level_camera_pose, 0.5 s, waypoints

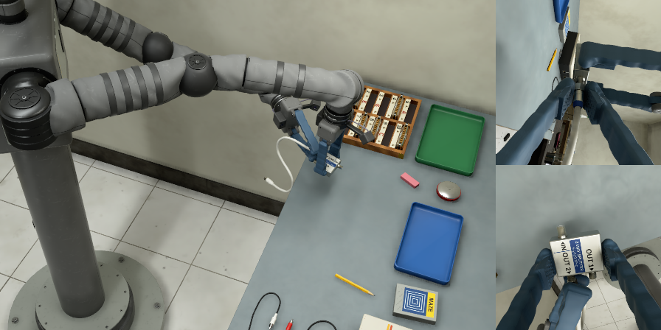R 230 1316 1218, -3 100 2, -56 0 -83, 54. L 201 1323 1251, 43 12 -89, 5 -99 -11, 10. Camera 2241, 2 74 67, 100 -2 0
R557829555497600502444500417054 L550831563543512411505401489010

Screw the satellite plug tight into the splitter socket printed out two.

R557829555497600502444500417044 L550831563550547427463436433007
